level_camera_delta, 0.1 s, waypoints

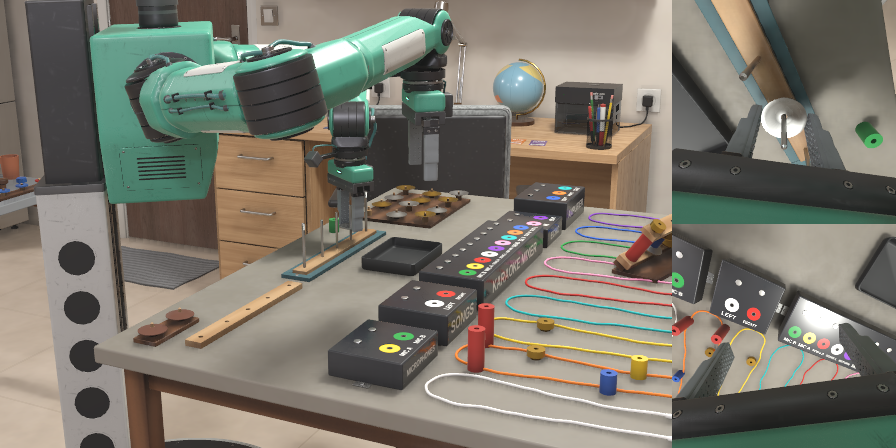R 131 324 1478, 0 100 0, -12 0 99, 110. L 18 517 1834, -1 100 0, -46 -1 89, 45. Base. Camera 569, -1 27 96, 100 2 0

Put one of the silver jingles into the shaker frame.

R501500500500500500500 L500522500500500500490 B500500500
